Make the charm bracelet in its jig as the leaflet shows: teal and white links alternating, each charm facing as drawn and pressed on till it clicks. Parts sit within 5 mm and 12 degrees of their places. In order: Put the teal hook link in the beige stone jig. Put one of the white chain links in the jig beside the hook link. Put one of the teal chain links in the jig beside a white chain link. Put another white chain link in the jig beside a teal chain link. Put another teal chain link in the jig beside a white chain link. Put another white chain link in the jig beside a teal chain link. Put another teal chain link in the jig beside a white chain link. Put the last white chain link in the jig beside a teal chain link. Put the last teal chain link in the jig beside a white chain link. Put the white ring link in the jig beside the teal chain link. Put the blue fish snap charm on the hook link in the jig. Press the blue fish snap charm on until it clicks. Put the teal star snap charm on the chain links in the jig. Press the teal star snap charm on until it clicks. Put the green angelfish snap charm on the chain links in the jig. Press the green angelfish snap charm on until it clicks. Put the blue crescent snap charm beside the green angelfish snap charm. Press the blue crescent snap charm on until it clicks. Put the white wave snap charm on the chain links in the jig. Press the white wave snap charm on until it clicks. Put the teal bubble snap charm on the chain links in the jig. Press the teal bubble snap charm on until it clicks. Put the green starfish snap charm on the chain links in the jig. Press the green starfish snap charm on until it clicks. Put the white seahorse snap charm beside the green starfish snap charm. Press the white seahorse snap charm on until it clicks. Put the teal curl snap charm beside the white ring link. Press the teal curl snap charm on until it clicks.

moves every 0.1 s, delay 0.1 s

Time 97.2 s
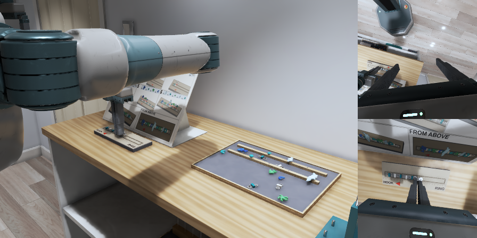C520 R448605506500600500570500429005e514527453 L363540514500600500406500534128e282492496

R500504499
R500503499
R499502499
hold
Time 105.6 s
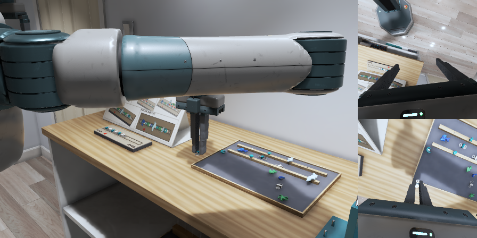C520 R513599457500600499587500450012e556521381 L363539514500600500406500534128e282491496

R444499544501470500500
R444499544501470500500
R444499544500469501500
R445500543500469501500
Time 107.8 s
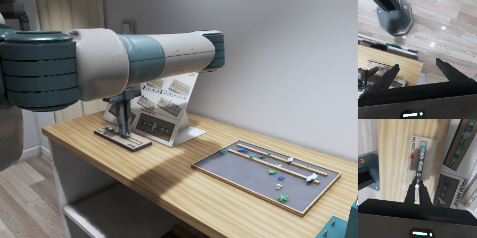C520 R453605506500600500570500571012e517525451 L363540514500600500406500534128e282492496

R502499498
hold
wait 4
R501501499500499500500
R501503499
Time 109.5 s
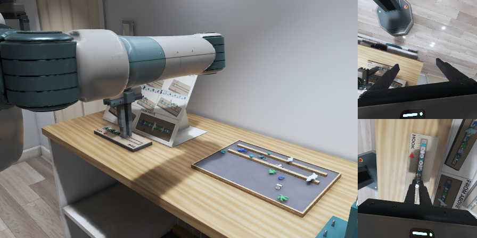C520 R454607505500600500570500572012e518527451 L363539514500600500406500534128e282492496

R500500499500500500507
hold
hold
hold
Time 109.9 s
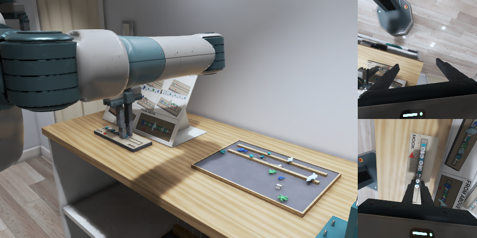C520 R454608506500600500570500572019e517527451 L363540514500600500406500534128e282492496

hold
R501491499
R501483497
R502477487501497501500
R506477476500492501500e516485487
R522481467500488500500e527485477
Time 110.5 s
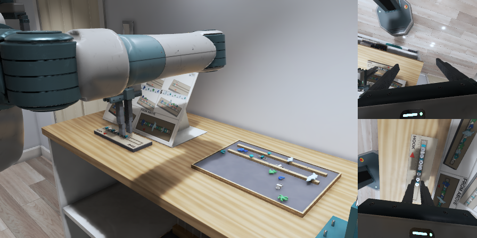C520 R454603505500600500569500572019e518525450 L363540514500600500406500534128e282492496

R538487463500484500500
R550493463500483500500
R556496464499482500500
R558498467499482500500
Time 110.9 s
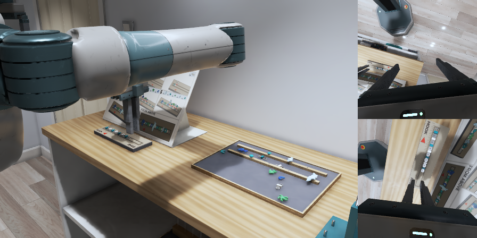C520 R464598493500600501556499583019e530521439 L363540514500600500406500534128e282492496

R559498469499481500500
R559499470500481500500e532499448
R559499471500482500500e529498446
R560500472500482499500e525498448
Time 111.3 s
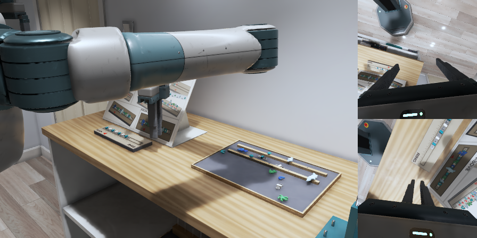C520 R485598482500600500536500593019e543520420 L363539514500600500406500534128e282492496

R560501472499482499500e522500449
R560500473499482499500e519499449
R561500474500482500500
R561501475500481500500
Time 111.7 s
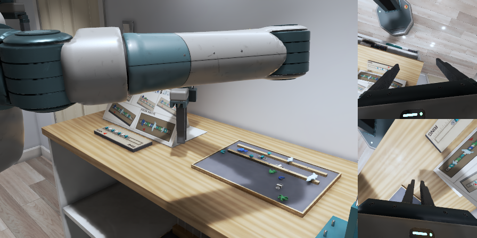C520 R508598471500600500512500599019e553520397 L363539514500600500406500534128e282491496

R561501475500481499500
R561501476500481499500
R561501477500482499500
R562501478500482499500
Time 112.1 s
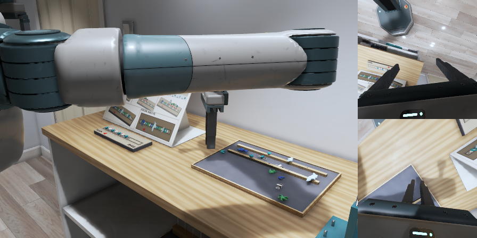C520 R527599464500600500492500600019e556521384 L363539514500600500406500534128e282492496

R562502479500482499500e503499472
R562502480500481499500
R562503481500481499500
R562504484500481499500
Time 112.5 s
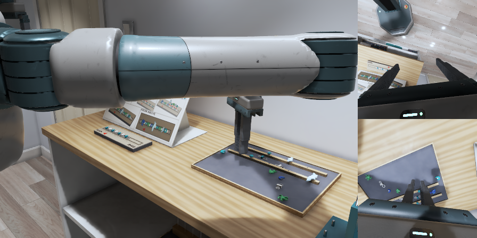C520 R549600457499600500471500596019e557521372 L363539514500600500406500534128e282491496

R561506488500482499500
R552508495500482499500
R541510500500482499500
R525509504500485499500
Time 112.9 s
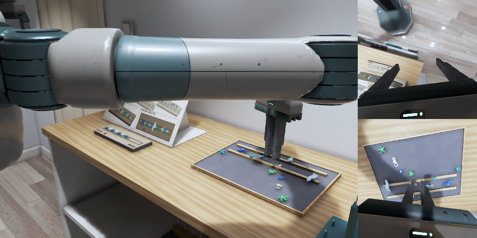C520 R570602452499600500451499587019e557522369 L363539514500600500406500534128e282491496

R514508505500489499500
R505504504500494499500
hold
hold
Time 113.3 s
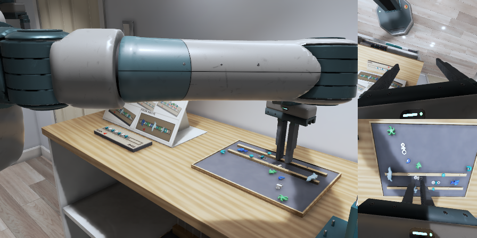C520 R577605454499600500438500579019e557523372 L363539514500600500406500534128e282491496

hold
hold
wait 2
R497498500
hold
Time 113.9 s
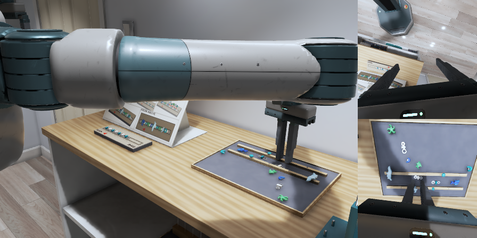C520 R577605454500600500438500578019e557523372 L363539514500600500406500534128e282491496

R498498500
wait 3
R499501499
R499502499
R499504499
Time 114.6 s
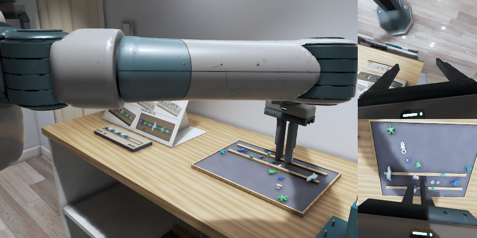C520 R577606454500600500438500578019e557523372 L363539514500600500406500534128e282491496

R499505500
R499506500
R499505499
R499504499
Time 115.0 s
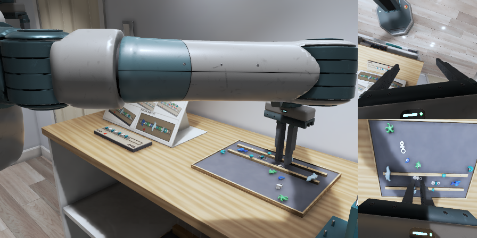C520 R577607454500600500438500578019e557524373 L363539514500600500406500534128e282491496

R499502499
hold
hold
hold
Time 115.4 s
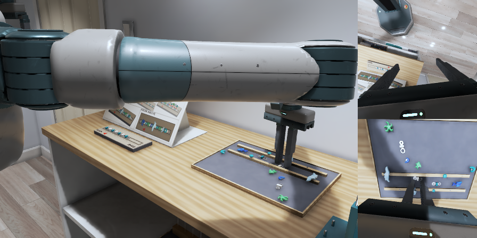C520 R577609454500600500438500578019e557524373 L363539514500600500406500534128e282491496

R499499499500500500481
hold
hold
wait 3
R499490500
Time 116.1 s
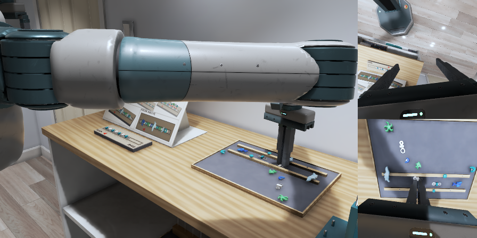C520 R577609454500600500438500578005e557524373 L363539514500600500406500534128e282491496

R496482499
R485476495
R471476492500499500500e501490488
R454480496
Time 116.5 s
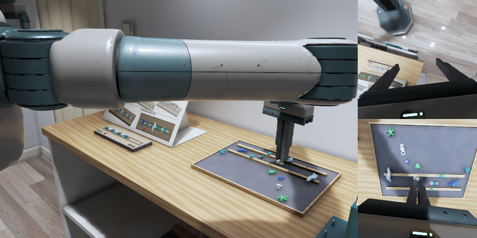C520 R574604454500600500438500578005e557523371 L363539514500600500406500534128e282491496

R442485503500499500500
R435491511
R434494516
R433497518500499501500e498498528 Le501501500
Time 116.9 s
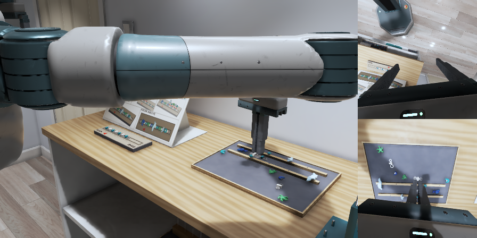C520 R555599455501600500437500578005e557521370 L363539514500600500406500534128e282491496

R434497520500498501500e497497534
R434497521e496498539
R434497522e494499543
R435498523500499501500e492499546
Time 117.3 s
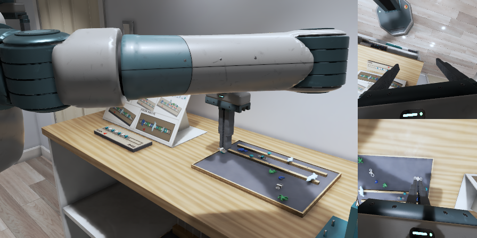C520 R532598463501600500436500576005e556520380 L363539514500600500406500534128e282491496

R435499524e489500551
R436499525500499501500e486499553
R436499526500499500500
R437499526500498500500
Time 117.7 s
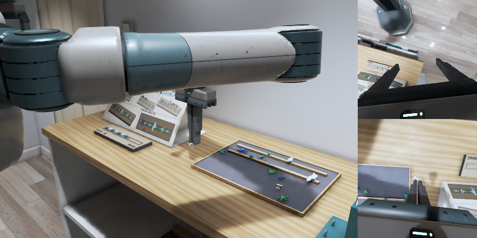C520 R510598472500600500435500576005e553520396 L363540514500600500406500534128e282491496

R437499527
R438500528
R438501529501499501500e469503557
R439501530e466502556
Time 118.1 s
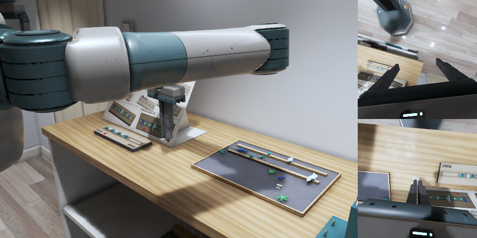C520 R486598483501600499434501575005e543520421 L363539514500600500406500534128e282491496

R440501532501499501500e462500554
R442503534
R447505535501499500500
R460508534501498500500
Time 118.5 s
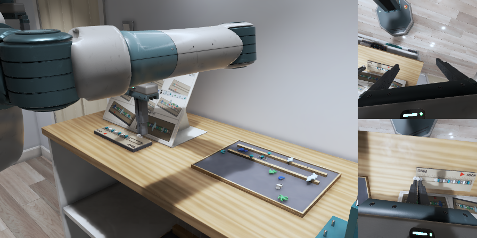C520 R468599493500600499433500574005e533520436 L363540514500600500406500534128e282491496

R475511530
R490511521
R499509513
R503504506
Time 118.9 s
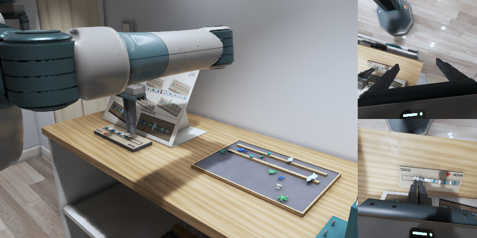C520 R459603503500600500432500573005e522523447 L363540514500600500406500534128e282491496

hold
hold
hold
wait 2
R502500498
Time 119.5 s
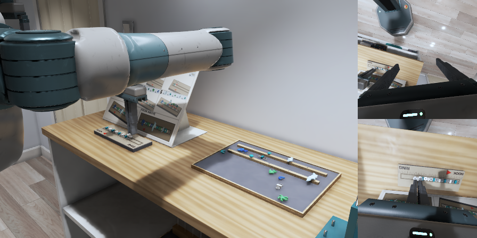C520 R460604505500600500432500573005e522524447 L363540514500600500406500534128e282491496

hold
R502500498
hold
hold
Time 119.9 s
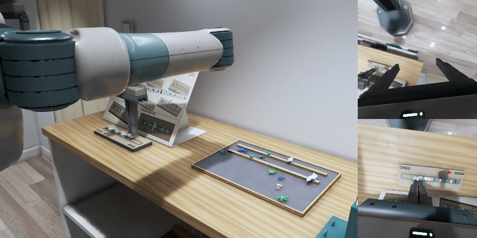C520 R461604504500600500432500573005e522524447 L363540514500600500406500534128e282491496

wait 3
R500500499
R500502499
R500505498
R500505498
R501505498
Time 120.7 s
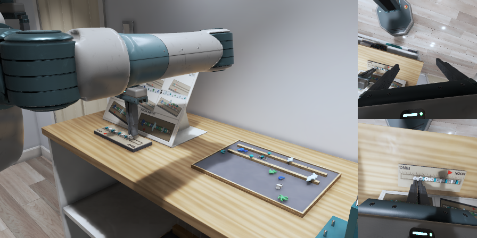C520 R461605504500600500432500573005e522524447 L363540514500600500406500534128e282491496

R500504499
hold
hold
R500500499
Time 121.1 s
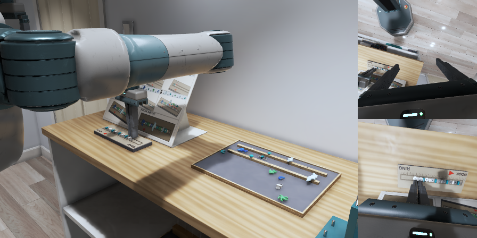C520 R460607504500600500432500573005e522525447 L363539514500600500406500534128e282491496

hold
R500500499
hold
hold
R500500499500500500510
R500500499500500500504
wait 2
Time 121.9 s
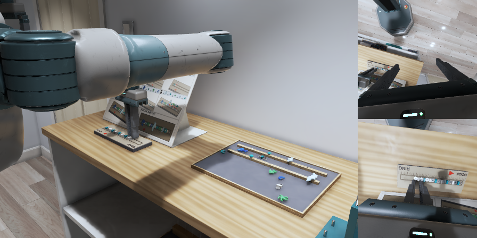C520 R460607504500600500432500573008e522526447 L363540514500600500406500534128e282491496

hold
hold
hold
hold
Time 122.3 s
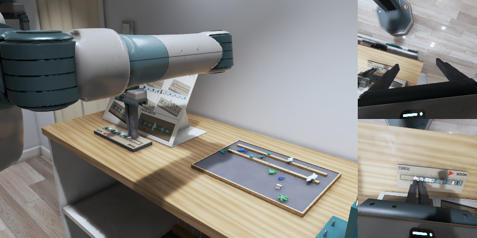C520 R460607504500600500432500573008e522526447 L363540514500600500406500534128e282491496

R500499499
R499499499
R499498499
R500497499
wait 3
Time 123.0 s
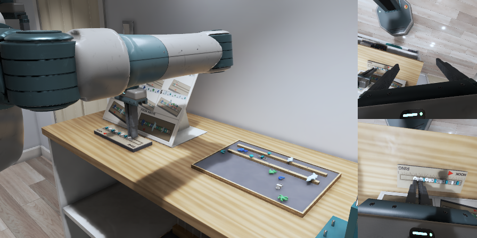C520 R460607504500600500432500573008e522525447 L363540514500600500406500534128e282491496

R500499498500500500492
hold
hold
hold
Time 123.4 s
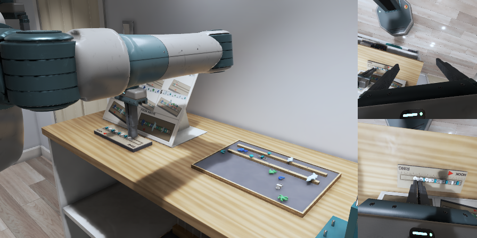C520 R460607504500600500432500573005e522525447 L363540514500600500406500534128e282491496

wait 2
R500498499
R500498499500499500500
R500498499500497500500
R500498500500496500500
R501499500
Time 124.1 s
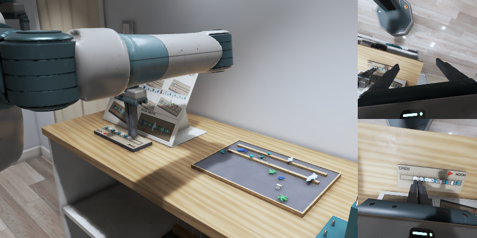C520 R460606504500600500431500572005e522525447 L363540514500600500406500534128e282491496

R501500499500498500500
hold
hold
R500500499
